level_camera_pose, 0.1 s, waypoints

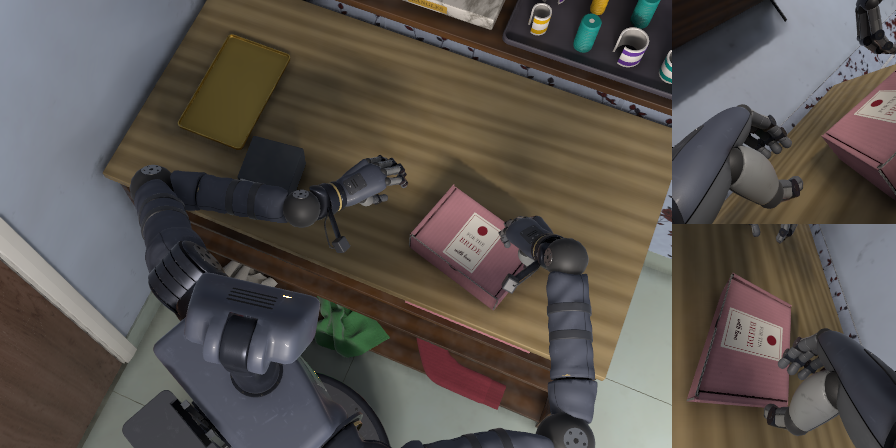R 297 1600 596, 10 100 0, -48 5 88, 46, tips 15 17 124, 21 78 125, 4 78 125, -13 78 122, -27 80 110. L 49 1604 744, 50 82 28, -71 57 -41, 37, tips 15 -21 124, 21 -72 125, 4 -73 125, -12 -73 122, -27 -75 109. Base. Camera 1749, -4 92 38, 100 4 0
R574900399510600500452505588046t500500500i500500500m500500500r500500500l500500500 L512901436550582528429557459037t500500500i500500500m500500500r500500500l500500500 B500500500

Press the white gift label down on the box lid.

R583893378499600504469496595058t500494500i500505500m500505500r500505500l500506500 L512901436550582528429557459036t500499499i500501500l500501500 B501500500
